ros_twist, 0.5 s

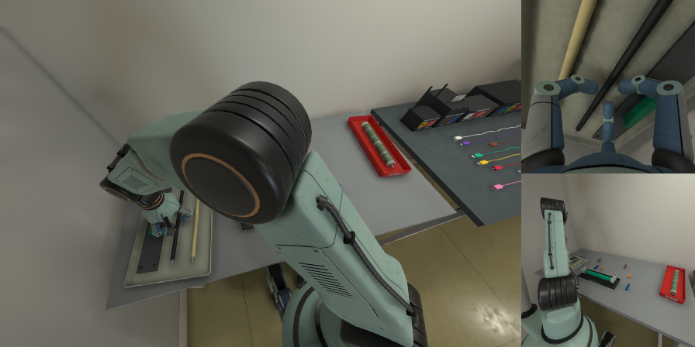R 312 421 18, -1 0 -100, 13 99 0, 31, tips 0 -24 133, 20 12 133, -20 12 133. Base. Head -14 56. Camera 52 193 591, 54 -14 -83, -24 -97 0

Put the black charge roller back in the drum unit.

twist: {linear: {x: 0.007, y: 0.005, z: -0.023}, angular: {x: 0.00, y: 0.00, z: 0.00}}
gripper: {position: 0.031}
thumb: {thumb_x: 0.000, thumb_y: 0.000, thumb_z: 0.000}
index: {index_x: 0.000, index_y: 0.000, index_z: 0.000}
middle: {middle_x: 0.000, middle_y: 0.000, middle_z: 0.000}
cmd_vel: {linear: {x: 0.000, y: 0.000}, angular: {z: 0.000}}
head: {pan: 0.00, tilt: 0.00}
